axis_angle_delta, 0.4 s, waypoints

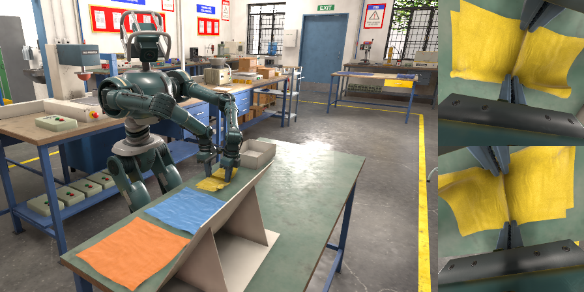R 396 -4 14, 11 0 -99, 6 -100 0, 3. L 500 -3 14, -11 0 -99, -5 100 0, 4. Base. Camera 1122 -1089 621, -50 80 -33, 85 53 1

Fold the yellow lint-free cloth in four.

right position: -0.1 -0.1 -0.2; rotation: -0.84 0.15 -0.51 0.5; gripper: 0.2
left position: 0.0 0.1 -0.2; rotation: 0.78 -0.61 -0.12 0.3; gripper: 0.2
base: 0.0 0.0 0.0
